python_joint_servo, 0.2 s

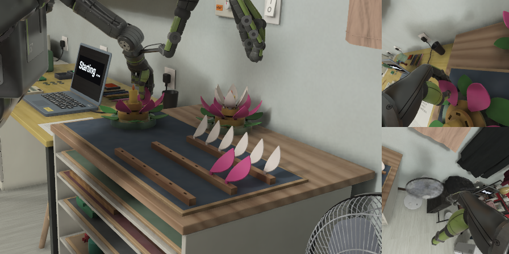R joints 79 79 -43 114 -98 93 -149, 422 -378 387, 0 -1 -100, 100 0 0, 96, tips 15 -12 123, 21 106 124, 4 106 125, -13 107 122, -28 104 102. L joints 26 99 -58 108 48 -60 105, 322 587 84, -3 -5 -100, -32 -95 6, 11, tips 14 -35 123, 27 -60 125, 7 -62 126, -10 -42 57, -22 -41 52. Torso joints 455. Base. Camera 334 -1086 493, 9 95 -29, 100 -8 4
right.servo_j([1.385, 1.374, -0.746, 1.987, -1.709, 1.632, -2.600])
right.gripper.move(0.096)
right.move_thumb(0.015, -0.012, 0.123)
right.move_index(0.021, 0.106, 0.124)
right.move_middle(0.004, 0.106, 0.125)
right.move_ring(-0.013, 0.107, 0.122)
right.move_little(-0.028, 0.104, 0.102)
left.servo_j([0.446, 1.725, -1.016, 1.884, 0.840, -1.049, 1.835])
left.gripper.move(0.011)
left.move_thumb(0.014, -0.035, 0.123)
left.move_index(0.027, -0.060, 0.125)
left.move_middle(0.007, -0.062, 0.126)
left.move_ring(-0.010, -0.042, 0.057)
left.move_little(-0.022, -0.041, 0.052)
torso.move(0.455)
base.move(0.000, 0.000, 0.000)

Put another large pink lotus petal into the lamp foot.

left.servo_j([0.455, 1.734, -0.996, 1.825, 0.975, -1.008, 1.700])
left.gripper.move(0.023)
left.move_thumb(0.015, -0.028, 0.124)
left.move_index(0.025, -0.065, 0.125)
left.move_middle(0.006, -0.066, 0.125)
left.move_ring(-0.010, -0.041, 0.062)
left.move_little(-0.022, -0.039, 0.056)
